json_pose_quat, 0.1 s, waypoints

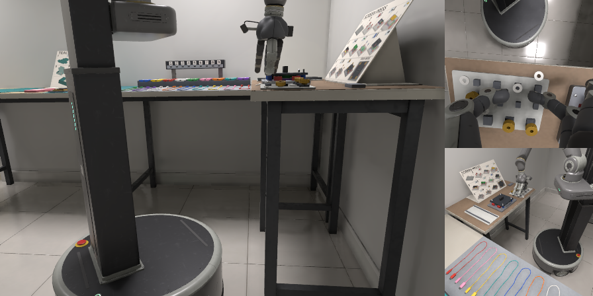R 409 -223 890, -7 5 -100, 59 81 0, 33, tips 0 -29 158, 30 125 157, 0 27 160, -30 125 157. Base. Camera -254 -997 909, 51 82 -26, 85 -53 -2
{"arm": {"position": [0.409, -0.223, 0.890], "rotation": [0.039, -0.311, -0.950, -0.012], "gripper": 0.033, "thumb": [0.000, -0.029, 0.158], "index": [0.030, 0.125, 0.157], "middle": [0.000, 0.027, 0.160], "ring": [-0.030, 0.125, 0.157]}, "base": [0.000, 0.000, 0.000]}

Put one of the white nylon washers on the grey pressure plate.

{"arm": {"position": [0.408, -0.222, 0.866], "rotation": [0.057, -0.312, -0.948, -0.018], "gripper": 0.032, "index": [0.030, 0.125, 0.156], "middle": [0.000, 0.027, 0.159]}, "base": [0.000, 0.000, 0.001]}
